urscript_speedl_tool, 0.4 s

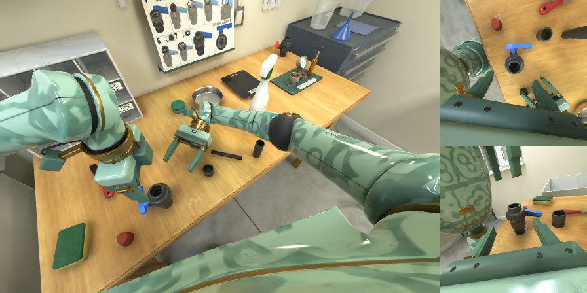R -127 433 248, -41 15 -90, -91 0 41, 78. L -173 340 155, 0 100 0, -16 0 99, 82. Base. Head -17 54. Camera 532, 0 81 58, 100 0 0

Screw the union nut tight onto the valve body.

halt
